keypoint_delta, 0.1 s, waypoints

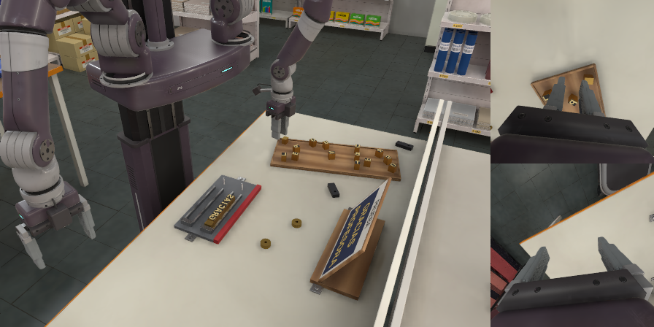R -360 577 567, 0 100 1, 69 -1 73, 94. L 103 686 1175, -2 100 -1, 66 2 75, 29. Base. Camera 751, -1 57 82, 100 2 0

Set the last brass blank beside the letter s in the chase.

R500500501500499498500501497 L515509528496500507506502499 B500500500
